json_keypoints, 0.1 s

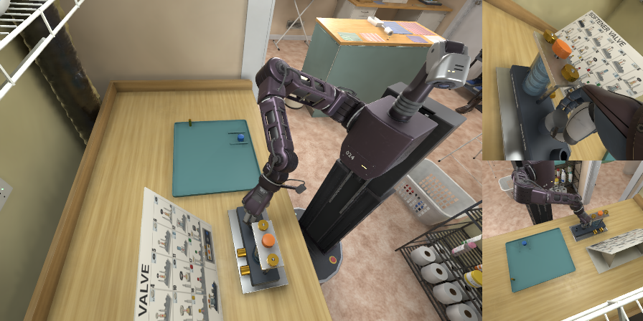R 532 -25 94, 0 0 -100, 96 27 0, 26, tips 11 19 104, 20 58 106, 5 58 105, -9 35 47, -18 34 43. Base. Camera 784 187 723, -41 -51 -76, -84 54 9
{"arm": {"points": [531.7, -25.4, 213.6, 509.7, -30.9, 93.5, 554.5, -18.6, 93.7], "thumb": [11.1, 19.1, 104.3], "index": [20.4, 57.9, 105.6], "middle": [5.0, 58.3, 105.2], "ring": [-8.6, 35.1, 47.5], "little": [-18.2, 34.4, 42.7]}, "base": [0.0, 0.0, 0.000]}

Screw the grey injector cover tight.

{"arm": {"points": [532.1, -24.3, 213.0, 516.0, -26.2, 93.1, 547.3, -22.6, 93.0], "thumb": [16.1, 39.1, 98.3], "index": [18.4, 45.9, 101.6], "middle": [5.0, 48.3, 101.2], "ring": [-9.0, 35.4, 47.2], "little": [-18.2, 35.3, 42.8]}, "base": [-0.1, 0.1, 0.000]}
